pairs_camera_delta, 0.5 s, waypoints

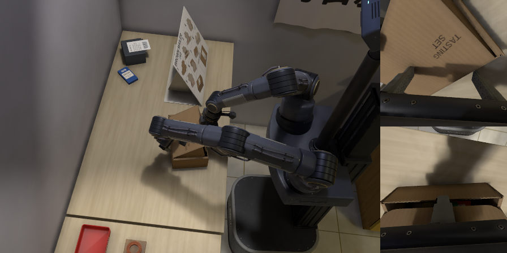R 71 32 1696, -15 58 80, 14 81 -56, 0. L -57 52 1658, 27 23 94, -61 79 -2, 110. Base. Camera 1485, 6 -58 -81

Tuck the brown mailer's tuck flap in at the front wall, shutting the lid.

R: position x=+14 y=-4 z=-2 rotation rx=-0.7 ry=-1.5 rz=+1.0 | L: position x=+5 y=+6 z=+16 rotation rx=-12.8 ry=-9.3 rz=+6.0 grip=+1 | base forward=+0 left=+0 turn_left=+0.0
